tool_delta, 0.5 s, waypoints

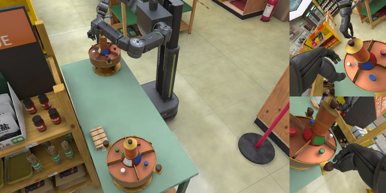R -354 947 1544, -1 100 0, -56 0 -83, 1, tips 12 33 105, 20 46 106, 5 47 105, -8 34 56, -18 33 50. L -336 865 1330, -2 100 2, 63 3 -77, 37, tips 12 -14 104, 20 -63 105, 5 -64 105, -8 -34 56, -18 -33 50. Base. Camera 1170, 1 74 68, 100 -1 0

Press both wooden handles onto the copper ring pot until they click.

R501500503500500500501t501499501i500500500m500500500r500500500l500500500 L523599565498500525501t500500500m500500500r500500500l500500500 B500500500
